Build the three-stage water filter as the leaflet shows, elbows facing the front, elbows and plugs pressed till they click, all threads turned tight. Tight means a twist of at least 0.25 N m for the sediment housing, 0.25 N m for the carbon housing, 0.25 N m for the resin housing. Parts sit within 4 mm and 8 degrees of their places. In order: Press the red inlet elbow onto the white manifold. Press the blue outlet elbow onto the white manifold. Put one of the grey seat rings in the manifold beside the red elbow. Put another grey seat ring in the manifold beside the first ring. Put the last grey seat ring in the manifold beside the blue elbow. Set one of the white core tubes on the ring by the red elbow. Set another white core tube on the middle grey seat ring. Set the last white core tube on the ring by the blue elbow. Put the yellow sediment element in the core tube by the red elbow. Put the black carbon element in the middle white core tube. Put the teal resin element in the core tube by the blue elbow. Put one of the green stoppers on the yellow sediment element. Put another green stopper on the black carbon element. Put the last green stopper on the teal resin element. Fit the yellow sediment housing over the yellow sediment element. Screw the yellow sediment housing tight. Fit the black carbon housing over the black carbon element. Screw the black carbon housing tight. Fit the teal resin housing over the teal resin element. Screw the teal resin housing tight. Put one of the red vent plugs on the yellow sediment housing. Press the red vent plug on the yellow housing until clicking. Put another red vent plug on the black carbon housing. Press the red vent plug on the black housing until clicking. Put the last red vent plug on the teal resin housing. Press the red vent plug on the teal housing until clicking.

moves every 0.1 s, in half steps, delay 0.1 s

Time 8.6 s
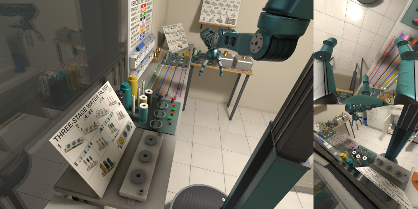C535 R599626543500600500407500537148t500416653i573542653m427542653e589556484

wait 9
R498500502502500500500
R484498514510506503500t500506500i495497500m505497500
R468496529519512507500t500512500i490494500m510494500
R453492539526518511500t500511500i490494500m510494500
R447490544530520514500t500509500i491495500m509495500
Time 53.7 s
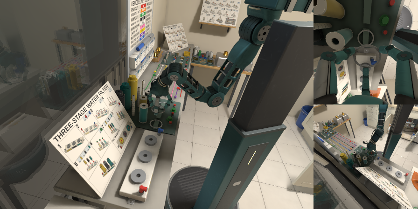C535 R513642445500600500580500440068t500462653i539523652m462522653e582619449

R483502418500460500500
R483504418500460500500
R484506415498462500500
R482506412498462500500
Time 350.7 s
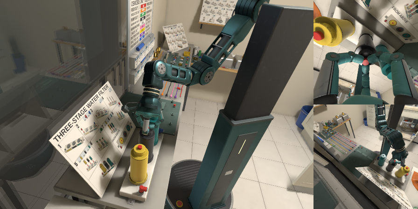C535 R502628388499600500514501599008t500486633i511507633m491505631e557586441

Rt500519485i475485475m524486478
Rt500520485i474485474m525485476
R500528502t500520485i473485474m526485475
R502518502t500521484i473484473m527484474
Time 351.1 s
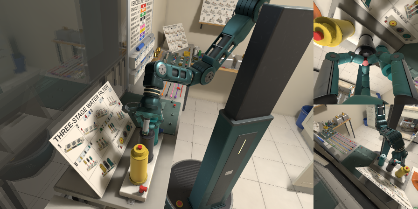C535 R502629388498600499514501599008t500487632i511506632m490506631e558586441

R502508502i472484472m527484473
R500500502
Ri473484473m526485474
Rt500520485i474485474m525485476
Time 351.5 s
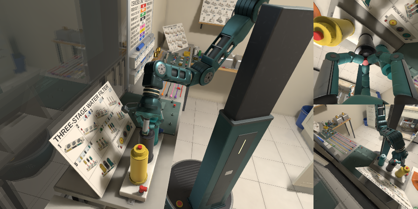C535 R502628388500600500514500599008t500487633i511506633m491505632e558586441

Rt500519485i475486475m524486477
R500502500t500518487i476486477m523487479
R500502500t500514490i481489484m518490485
Rt500505497i492496496m507496496
Rt500499500i499500500m501500500
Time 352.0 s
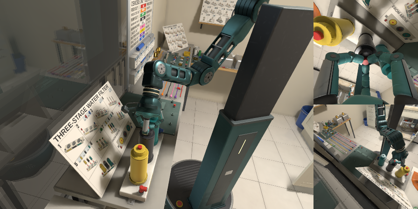C535 R502628388500600500514500599008t500486634i511507634m491505633e557586441

Ri500500499m500500499
Rt500499499i500500499m500500499
Rt500498499i501500499m499500499
Rt500494500i504503500m495503500
Rt500493502i506504502m492504503
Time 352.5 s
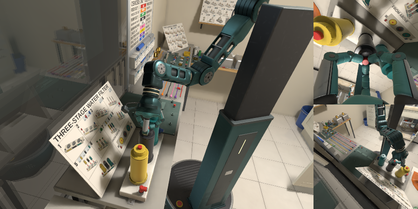C535 R502628388500600500514500599013t500484634i513507634m489507633e557586441

Rt500493503i508504503m491505504
Rt500494504i507504504m495503503
R500502500t500495504i506504504m496502503
R500498500t500495503i505503503
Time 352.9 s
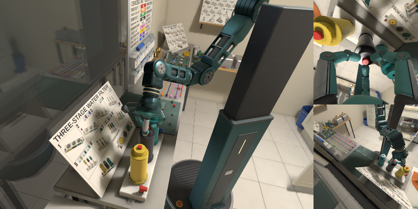C535 R502628388500600500514500599027t500477635i519511635m482511635e557586441

R500490500t500496503m498501502
R498476498
R498464500t500501501i499499500m501500500
R502468514t500504499i497498499
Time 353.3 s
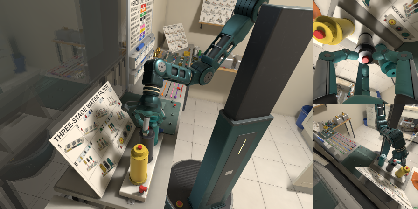C535 R502626388500600500514500599035t500473638i523513638m480512637e557585441

R506482529
R504498530i497498499
R502510518t500501499
R501518508
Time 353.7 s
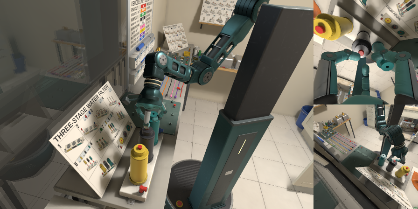C535 R502621392500600500514500599030t500477637i520512637m480511637e557586443

R500522502
R500520500
R500518500
R500520502t500499502
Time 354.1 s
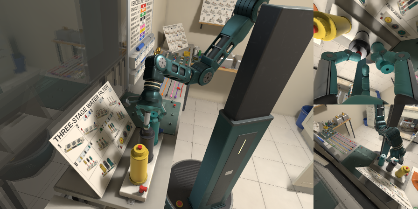C535 R502625393500600500514500599027t500479635i519511637m480511637e558587444

R500522502
Rt500497505
hold
Rt500495506
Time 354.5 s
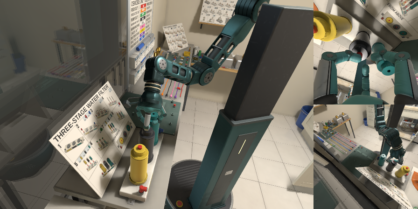C535 R503626392499600499514501599026t500480633i519511637m480511637e558588444

Rt500494507
R499514504
R499508504t500493508
R499500504t500494505
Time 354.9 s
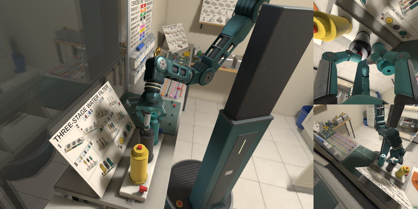C535 R503626392499600499514501599026t500480634i519511637m480511637e558588444

R498486502t500496505
R499470504t500497503
R507452519502498500500t500499501
R518444542500496500500t500502498
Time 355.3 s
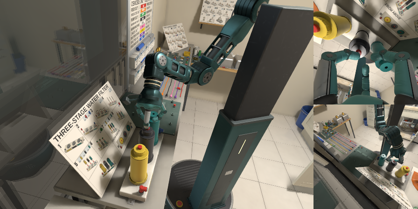C535 R502621393500600500514500599029t500476639i519511637m480511637e558587444

R530462571500494500500
R537486592500492500500t500502498
R540512602502492498500
R538524602502494498500
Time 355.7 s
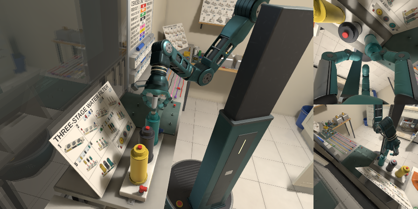C535 R509615408499600500509500600028t500478637i519511637m480511637e560591450

R538534598502496498500
R537538596500496500500
R539540596
R537542596
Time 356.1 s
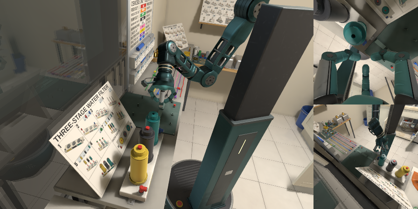C535 R516622428499600499506501600028t500478637i519511637m480511637e570598461

R537544594502502498500
R537544594502504498500
R537544594502506500500
R535542594502508500500
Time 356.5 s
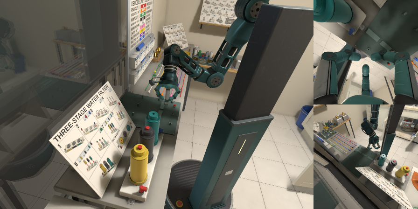C535 R524631448500600499507501600028t500478637i519511637m480511637e582603470

R537544592502510500500
R537544592502512500500
R537546594502514500500
R535548592502516500500
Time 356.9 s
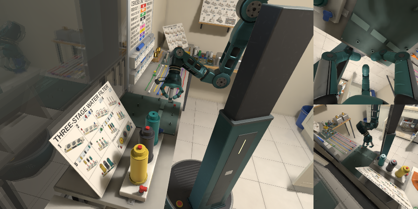C535 R531640467500600500515500599028t500478637i519511637m480511637e594605473

R535550590502518500500
R534552588502518500500
R534558588502518500500
R531562583502520500500
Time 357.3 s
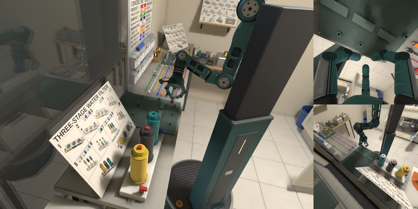C535 R539650485500600500527501596028t500478637i519511637m480511637e601605473

R528564571502518500500
R522564558502514500500
R513556539502508500500
R507544521502506500500
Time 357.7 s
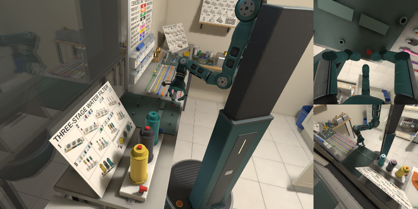C535 R544663499500600500538500593028t500478637i519511637m480511637e601605472

R501524508
R500510502
hold
hold
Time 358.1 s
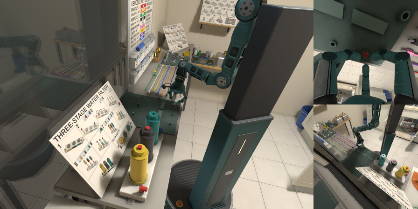C535 R544668501500600500539500592028t500478637i519511637m480511637e601605473

R500514500
R500528500
R500532500
R498526500
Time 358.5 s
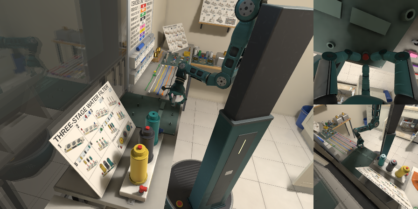C535 R544671501500600500539500592028t500478637i519511637m480511637e601605473

R500516500
hold
hold
Rt500503500i497498500m503498500
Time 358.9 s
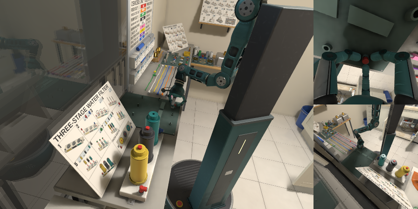C535 R544674501500600500539500592028t500478637i519511637m480511637e600605474

Rt500505500i495497500m505497500
hold
Rt500504500i495497500m505497500
Rt500504500i495497500m505497500
Rt500504500
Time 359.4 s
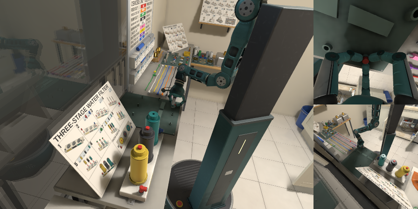C535 R544674501500600500539500592017t500483637i514508637m485509637e600605473

Rt500500499i499499498m502499498
Rt500501497i496498496m504498496
Rt500504496i493496494m507496494
hold
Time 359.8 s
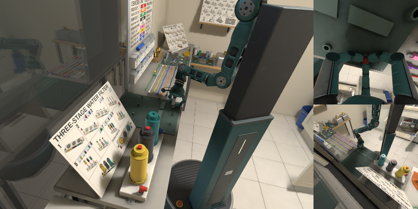C535 R544674501500600500539500592013t500484636i512507636m488507637e600605473

hold
R500496500
R498492500
R500484500
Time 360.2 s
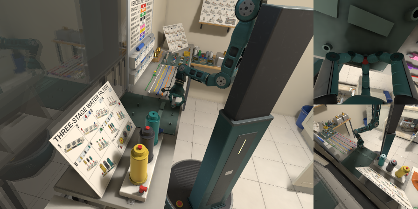C535 R544674501500600500539500592011t500485635i511507635m488507636e600605473

R500480500
R500486498
hold
R500500500
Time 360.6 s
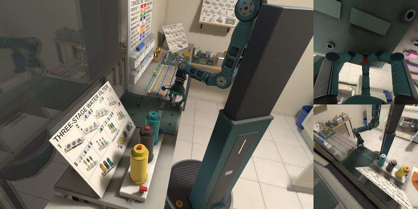C535 R544671501500600500539500592011t500485635i511507635m488507636e601605473

hold
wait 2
R500484500
R500466498
R496448488500496500500
